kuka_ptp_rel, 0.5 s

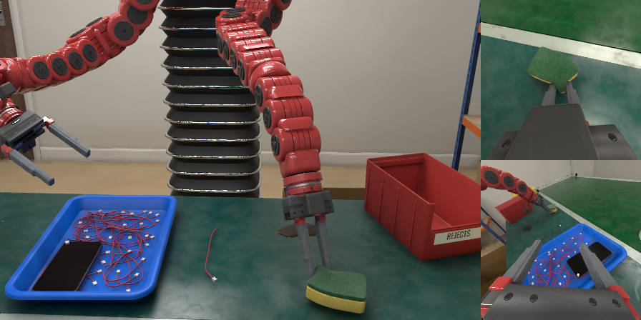R joints 71 21 -26 6 44 -32 116, 688 -198 177, 34 84 -43, 82 -49 -30, 80. L joints -31 28 25 -3 5 -13 0, 806 275 32, 52 19 -84, 33 -94 -1, 19. Torso joints 625. Camera 1528 173 524, -93 -5 -37, -5 100 0

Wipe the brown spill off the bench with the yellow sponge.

R: PTP_REL {A1 -0.01, A2 0.06, A3 0.08, A4 -0.01, A5 0.20, A6 -0.02, A7 0.04}
L: PTP_REL {A1 2.17, A2 3.94, A3 6.41, A4 -3.38, A5 8.55, A6 -1.68, A7 -46.43}
L: GRIP(16.7)
SET_torso({t1 -0.9})
